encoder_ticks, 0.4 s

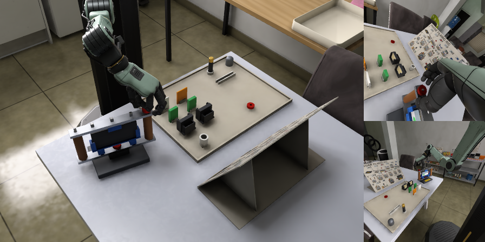R joints -8 16 96 31 -92 -54, 577 188 956, 0 -1 -100, 36 93 -1, 50, tips 19 22 148, 31 91 150, 8 90 150, -13 48 79. Torso joints 760. Base. Camera 1455 265 1778, -70 3 -71, 4 100 1
1955,2226,3146,2405,1004,1437,50,19,22,148,31,91,150,8,90,150,-13,48,79,760,0,0,2048

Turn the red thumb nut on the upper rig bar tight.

1963,2318,3008,2479,868,1163,40,19,27,148,31,87,150,8,85,150,-13,48,79,760,0,0,2048
